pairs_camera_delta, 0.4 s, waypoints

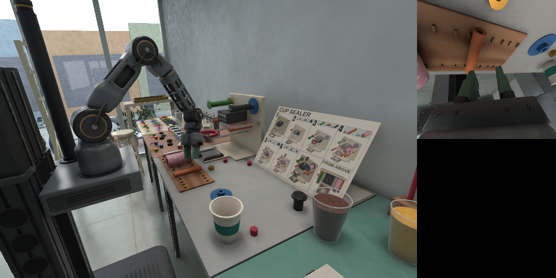R -79 79 902, -4 99 -11, 80 -4 -60, 36. Base. Camera 452, -7 -95 -32

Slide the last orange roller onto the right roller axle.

position x=-14 y=+17 z=+6 rotation rx=+10.7 ry=+23.4 rz=+10.8
